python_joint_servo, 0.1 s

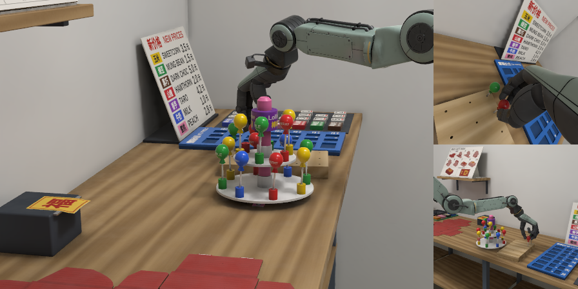R joints 26 37 58 -13 -59 22, 733 -344 946, 0 0 -100, 70 -71 0, 20, tips 19 36 148, 31 75 150, 8 76 149, -13 49 77. Torso joints 777. Base. Camera 317 1330 1324, 28 -93 -24, -96 -29 -2
arm.servo_j([0.455, 0.637, 1.009, -0.231, -1.038, 0.390])
arm.gripper.move(0.020)
arm.move_thumb(0.019, 0.036, 0.148)
arm.move_index(0.031, 0.075, 0.150)
arm.move_middle(0.008, 0.076, 0.149)
arm.move_ring(-0.013, 0.049, 0.077)
torso.move(0.777)
base.move(0.000, 0.000, 0.000)

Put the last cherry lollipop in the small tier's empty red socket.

arm.servo_j([0.455, 0.637, 1.011, -0.231, -1.038, 0.390])
arm.gripper.move(0.005)
arm.move_thumb(0.020, 0.047, 0.145)
arm.move_index(0.030, 0.068, 0.148)
arm.move_middle(0.008, 0.070, 0.148)
arm.move_ring(-0.013, 0.049, 0.074)
